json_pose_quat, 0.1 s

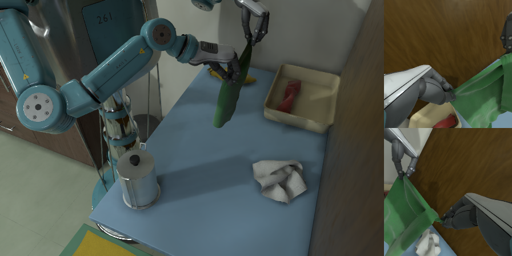R 462 57 1143, 18 35 -92, 76 54 36, 0, tips 13 46 124, 22 50 126, 4 48 126. L 407 268 1143, 20 -23 -95, -97 -16 -17, 0, tips 16 -40 125, 22 -51 126, 6 -47 124. Base. Camera 791 -495 1582, -45 55 -70, 77 63 0
{"right": {"position": [0.462, 0.057, 1.143], "rotation": [0.005, 0.435, 0.877, 0.202], "gripper": 0.000, "thumb": [0.013, 0.046, 0.124], "index": [0.022, 0.050, 0.126], "middle": [0.004, 0.048, 0.126]}, "left": {"position": [0.407, 0.268, 1.143], "rotation": [0.022, 0.747, -0.647, 0.154], "gripper": 0.000, "thumb": [0.016, -0.040, 0.125], "index": [0.022, -0.051, 0.126], "middle": [0.006, -0.047, 0.124]}, "base": [0.000, 0.000, 0.000]}

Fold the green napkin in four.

{"right": {"position": [0.461, 0.060, 1.142], "rotation": [0.014, 0.382, 0.894, 0.235], "thumb": [0.018, 0.073, 0.112], "index": [0.019, 0.030, 0.115], "middle": [0.005, 0.038, 0.120]}, "left": {"thumb": [0.019, -0.070, 0.112], "index": [0.019, -0.030, 0.116], "middle": [0.005, -0.039, 0.120]}}
